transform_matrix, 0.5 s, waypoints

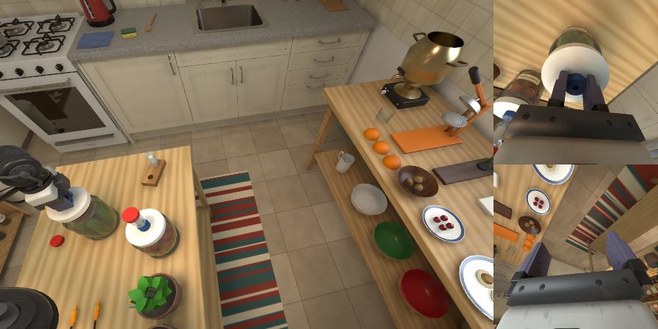R 598 -459 428, 4 4 -100, -100 0 -4, 94. L 151 621 208, -6 3 -100, 49 87 -1, 29. Base. Camera 220 38 776, 47 30 -83, 54 -84 0
right matrix: -0.004 -0.999 0.037 0.598 -0.999 0.005 0.038 -0.459 -0.038 -0.036 -0.999 0.428; gripper: 0.094
left matrix: -0.869 0.492 -0.060 0.151 0.491 0.871 0.028 0.621 0.066 -0.005 -0.998 0.208; gripper: 0.029
base: 0.000 0.000 0.000

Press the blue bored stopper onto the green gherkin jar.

right matrix: -0.004 -0.999 0.037 0.598 -0.999 0.005 0.038 -0.459 -0.038 -0.037 -0.999 0.428
left matrix: -0.868 0.492 -0.066 0.151 0.491 0.871 0.029 0.621 0.072 -0.007 -0.997 0.186; gripper: 0.000
